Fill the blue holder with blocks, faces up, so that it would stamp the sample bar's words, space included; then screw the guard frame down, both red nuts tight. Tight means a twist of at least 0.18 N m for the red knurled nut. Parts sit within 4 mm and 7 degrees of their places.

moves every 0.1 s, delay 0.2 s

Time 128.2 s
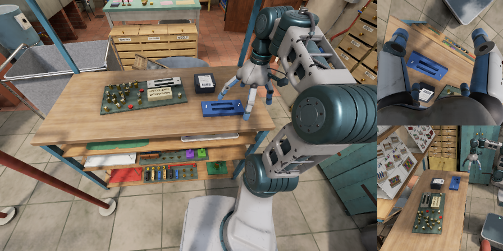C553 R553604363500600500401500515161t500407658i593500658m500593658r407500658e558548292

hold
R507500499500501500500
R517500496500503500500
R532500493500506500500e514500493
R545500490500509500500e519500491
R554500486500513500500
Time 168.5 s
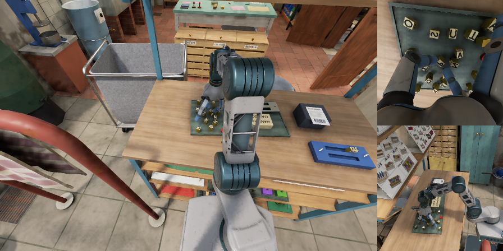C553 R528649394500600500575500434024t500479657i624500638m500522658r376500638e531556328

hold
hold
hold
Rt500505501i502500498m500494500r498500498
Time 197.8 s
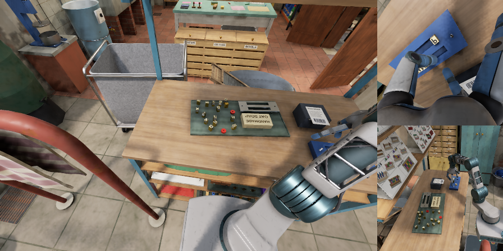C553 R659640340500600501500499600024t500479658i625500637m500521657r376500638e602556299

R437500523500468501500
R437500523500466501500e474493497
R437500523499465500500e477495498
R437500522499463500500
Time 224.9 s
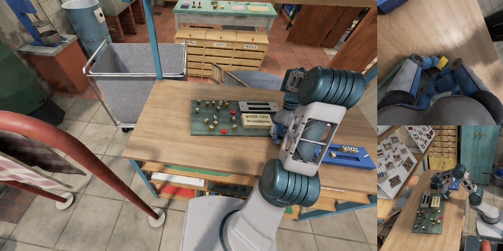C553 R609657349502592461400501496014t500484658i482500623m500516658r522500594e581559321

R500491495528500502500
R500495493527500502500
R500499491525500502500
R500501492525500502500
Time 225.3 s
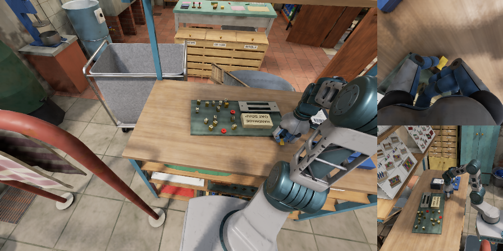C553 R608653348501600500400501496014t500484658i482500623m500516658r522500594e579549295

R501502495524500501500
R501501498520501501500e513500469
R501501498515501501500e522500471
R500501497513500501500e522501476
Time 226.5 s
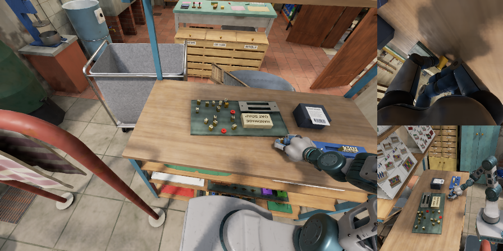C553 R608655345497564577400500497014t500484658i482500623m500516658r522500594e597552264

hold
R501500499
R501502500
R500503500
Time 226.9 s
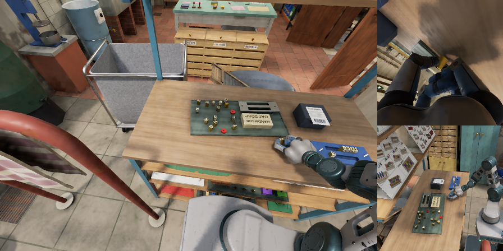C553 R608655345498560580400500497014t500484658i482500623m500516658r522500594e599554264

R500502500
R500501500499499500500
R500500500
R500500500500500500500
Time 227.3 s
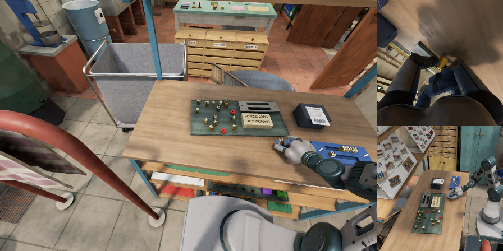C553 R608656345498560580400500497014t500484658i482500623m500516658r522500594e600554264

hold
hold
Rt500489500m500506500
Rt500489497m500508499
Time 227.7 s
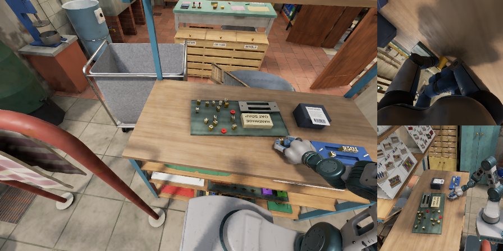C553 R608656345498560580400500497014t500484658i482500623m500516658r522500594e600554264

Rt500490497
Rt500496499m500504500
Rt500502501m500500501
Rt500504502m500499500
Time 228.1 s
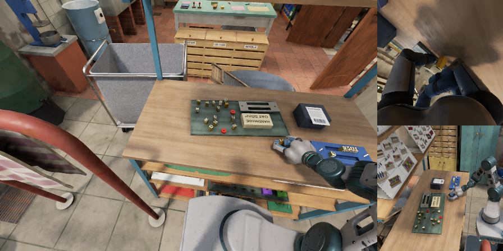C553 R608656345498560580400500497031t500473656i482500623m500523657r522500594e600554264

Rt500504501
Rt500503501
Rt500502500
hold
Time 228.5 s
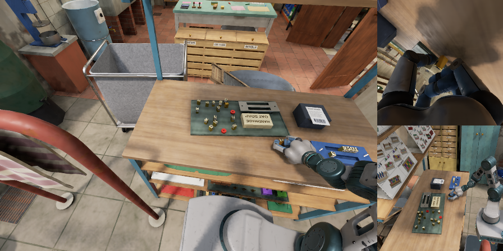C553 R608656345498560580400500497027t500476657i482500623m500522658r522500594e600554264

hold
R499492500495500500500e486493489
R499484500490500500500e475488479
R500480500488500499500e475489477
R501482501487500499500e481493482
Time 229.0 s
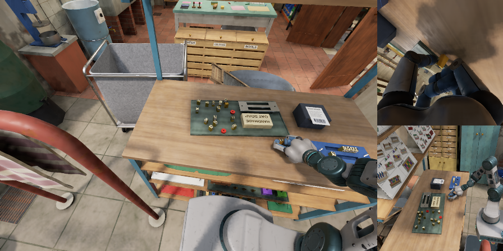C553 R608654345497564577400500496026t500478657i482500623m500522657r522500594e598553263

R501484502483500500500
R500485503479500499500
R500486504476500499500
R500487504476500499500
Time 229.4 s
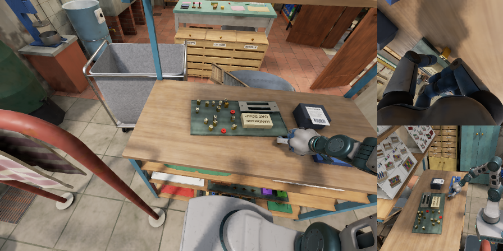C553 R609647345498579561400500497026t500478657i482500623m500522657r522500594e589549255

R500487504476500499500
R500487504476500499500
R500488504475500499500
R499490503477500499500
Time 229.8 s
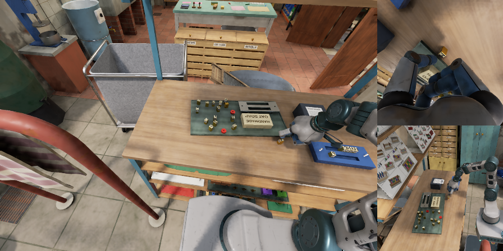C553 R609641346499595531400500497026t500478657i482500623m500522657r522500594e588549262

R499494503485499499500
hold
R500501500499500500500
hold
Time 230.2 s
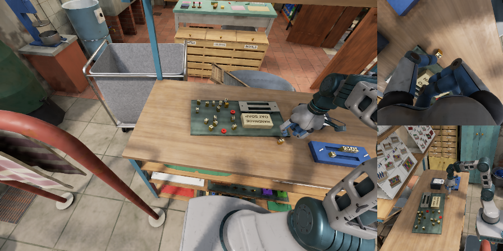C553 R609638346500600505400500497026t500478657i482500623m500522657r522500594e589550276

hold
R500500500t500494500i511500516m500506500r488500536
Rt500488500i579500542m500517500r420500569
Rt500475500i637500515m500528500r357500543
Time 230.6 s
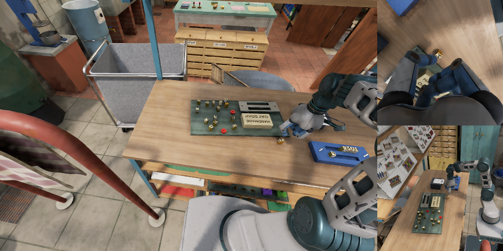C553 R608638346500600505400500497026t500478657i483500623m500523657r522500595e589550277

Rt500469501i613500492m500535500r360500526
Rt500463500i568500476m500533501
Rt500463500i520500488m500538500
Rt500465499i510500493m500531500r489500491
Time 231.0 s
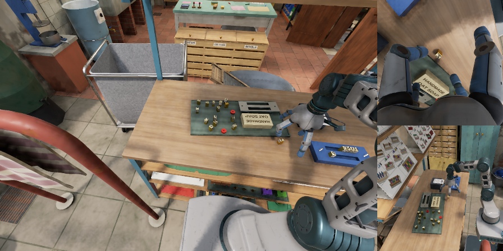C553 R608638346500600505400500497088t500447659i607500651m500554658r394500651e589550277

Rt500478499i507500494
Rm500511499
R500502500t500505500m500496499
R501512503499499500500t500512500i501500499m500490499
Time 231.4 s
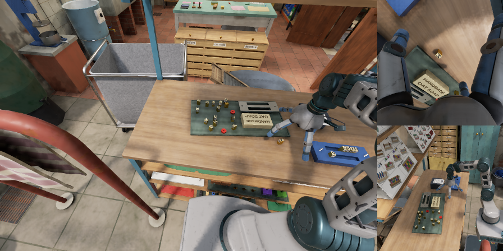C553 R608638346500600505400500497161t500407658i622500640m500589659r377500639e589550277

R502522507499498500500
R502525508499498500500t500510499m500490499
R501521506500498500500t500510499m500489499
R500512503t500511500m500489500
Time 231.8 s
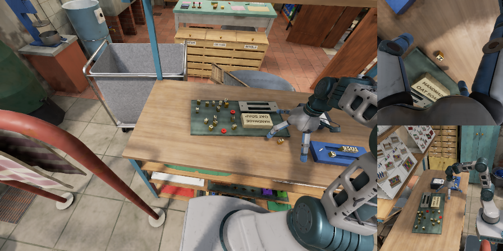C553 R609644348500600504400500495143t500418658i624500638m500580658r376500638e590551280

R500505501t500512500m500488500
Rt500512500m500488500
Rt500512500m500488500
Rt500512500m500488500
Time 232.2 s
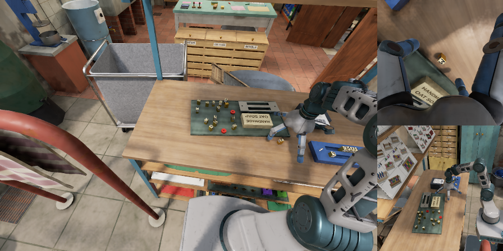C553 R609649349500600504400500494115t500433658i624500638m500567658r376500638e591553284

Rt500512500m500488500
Rt500512500m500488500
Rt500512500m500488500
Rt500512500m500488500
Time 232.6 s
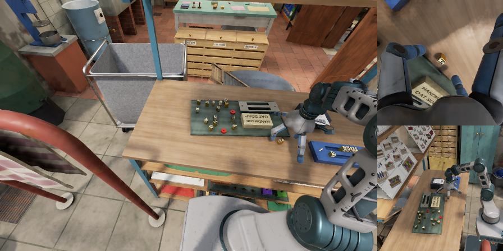C553 R609649349500600504400500494085t500449658i624500638m500552658r376500638e591553284

Rt500512500m500488500
Rt500512500m500487500
Rt500513500m500487500
Rt500513500m500487500
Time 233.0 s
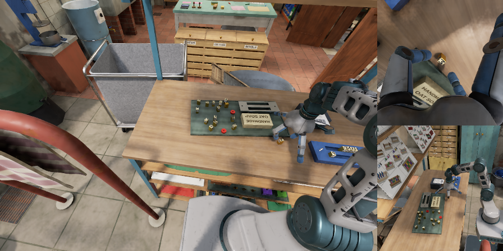C553 R609649349500600504400500494055t500464658i624500638m500538658r376500638e591553284

Rt500504498m500494498
Rt500514493i496500503m500479490r504500504
Rt500505498i499500500m500493497r500500501
Rt500513495i496500504m500481491r504500504
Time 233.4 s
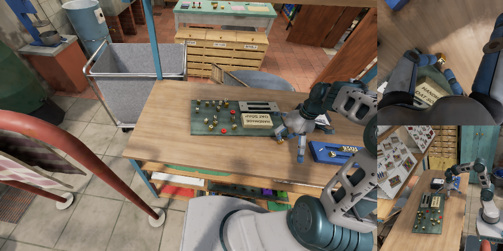C553 R609649349500600504400500494029t500477656i624500638m500525657r376500638e591553284

Rt500518490i495500504m500474483r505500504
R499501499t500496502i502500499m500504503r498500498
R498504497t500501501i499500501m500497500r499500499
R499509498t500488506i505500496m500516509r495500496
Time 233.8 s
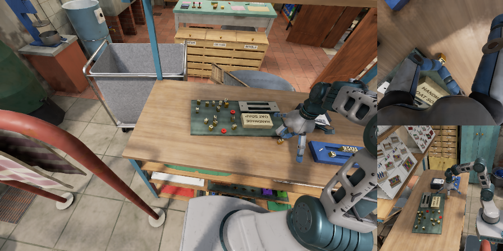C553 R609649349500600504400500494000t500491650i619500642m500505647r381500643e591553284

R500513500m500513507
R500512500t500492504
R499509500
hold
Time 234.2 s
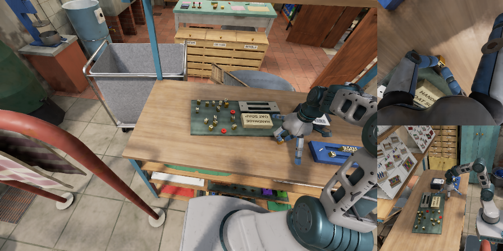C553 R609653348500600504400500494020t500480656i623500639m500518656r376500638e591553285

R500501501
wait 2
Rt500505500i504500496m500495500r496500496
hold
Rt500504500
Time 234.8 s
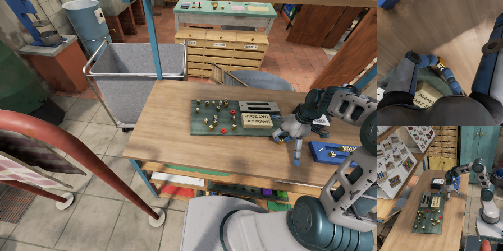C553 R609655348500600504400500494024t500479657i624500638m500521657r376500638e591553286

Rm500497500
Rt500503500m500495500
Rt500504499m500494499
Rt500504499m500493498
Rt500505498m500492497
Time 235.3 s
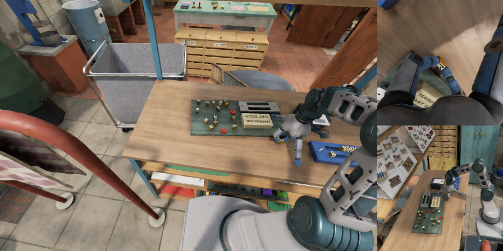C553 R609654348500600504400500494015t500483658i628500635m500517659r372500634e591553286

Rt500505497m500491495
Rt500505496m500492495
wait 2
R500487499
R500473499499501500500
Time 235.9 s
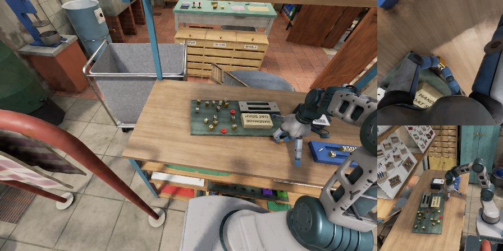C553 R609655348500600504400500494014t500484657i628500635m500517658r372500634e591553286

R502463498499507500500
R506461498499515500500
R519470495500523501500
R532483493500529501500e510502494
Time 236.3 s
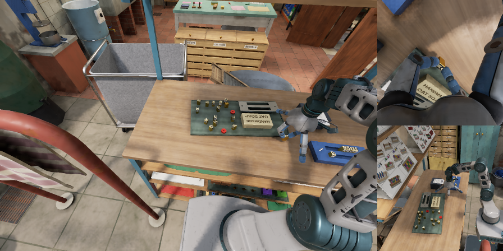C553 R609643348500600503400500501014t500484657i628500635m500517658r372500634e590552282

R543494491500537501500
R548499490500544502500
R549501490500546502500
R549501490500546501500
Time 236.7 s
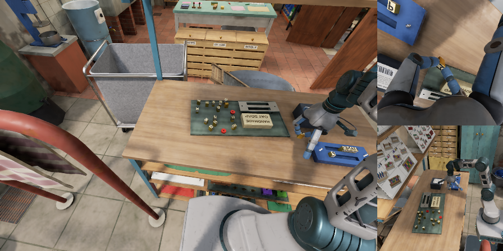C553 R624636345500600504412498548014t500484657i628500635m500517658r372500634e593552279

R549501489500547501500
R549501490500547501500
R552502489500544501500
R552503489500539501500
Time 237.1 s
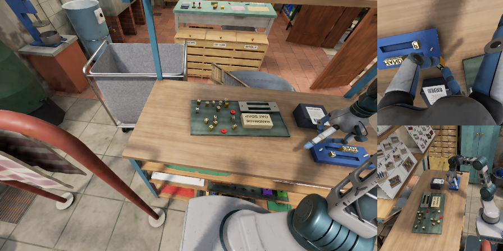C553 R645637340500600503464497593014t500484657i628500635m500517658r372500634e601554282

R543510491500527500500
R531518495500515500500
R517521498500506499500
R506519500
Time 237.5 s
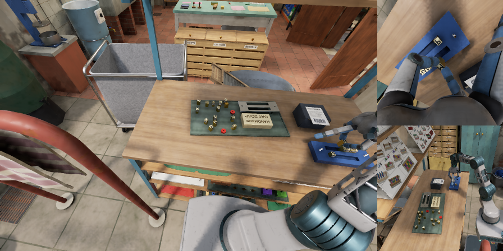C553 R665640336499600503512497599014t500484657i628500635m500517658r372500634e612559286

R500511500
hold
R500500500
R500500500
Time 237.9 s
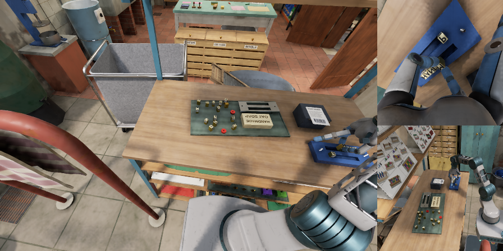C553 R668647336500600503515497599014t500484657i628500635m500517658r372500634e615562288

hold
R501501500
R502502501
R502504501
R500505501
R500505500e503504498
